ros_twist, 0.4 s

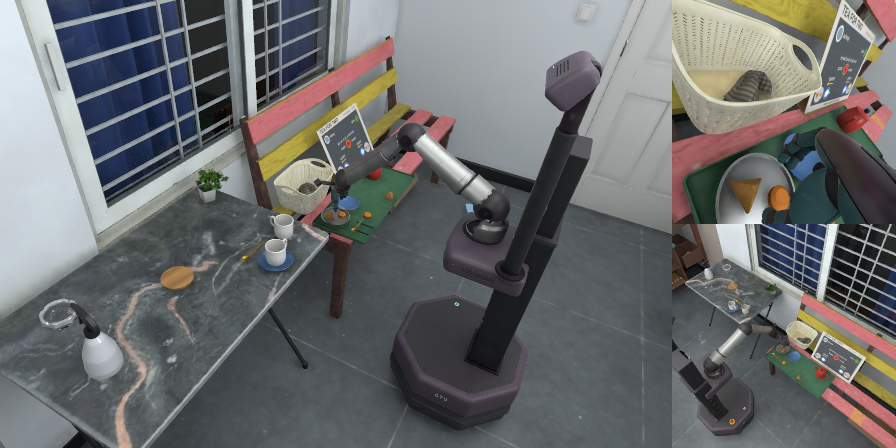R 692 -139 591, 0 0 -100, 51 -86 0, 53, tips 15 13 124, 23 81 125, 7 81 125, -10 41 66, -21 39 60. Base. Camera -7 1347 1771, 33 -71 -62, -88 -46 7

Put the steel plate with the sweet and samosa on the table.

twist: {linear: {x: -0.003, y: -0.001, z: 0.001}, angular: {x: 0.00, y: 0.00, z: 0.05}}
gripper: {position: 0.053}
thumb: {thumb_x: 0.000, thumb_y: 0.000, thumb_z: 0.000}
index: {index_x: 0.000, index_y: 0.000, index_z: 0.000}
middle: {middle_x: 0.000, middle_y: 0.000, middle_z: 0.000}
ring: {ring_x: 0.000, ring_y: 0.000, ring_z: 0.000}
little: {little_x: 0.002, little_y: 0.000, little_z: 0.000}
cmd_vel: {linear: {x: 0.000, y: 0.000}, angular: {z: 0.000}}
